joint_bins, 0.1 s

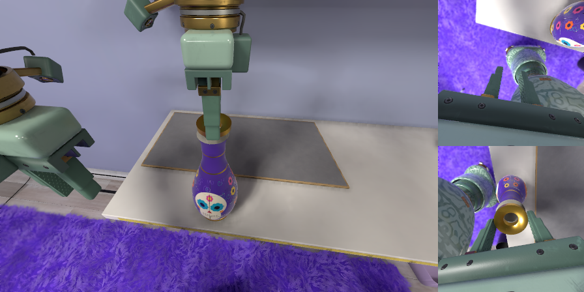R joints 141 16 -93 98 -89 115 -39, 401 -24 319, -1 -1 -100, 99 -14 -1, 58. L joints 152 49 -105 132 163 -106 -81, 327 180 268, -1 0 -100, -22 -98 0, 30. Torso joints 240. Base. Camera 191 -9 463, 71 -8 -70, -11 -99 0

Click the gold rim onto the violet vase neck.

127 128 128 128 127 127 129 111 128 128 128 128 128 128 128 70 128 128 128 128
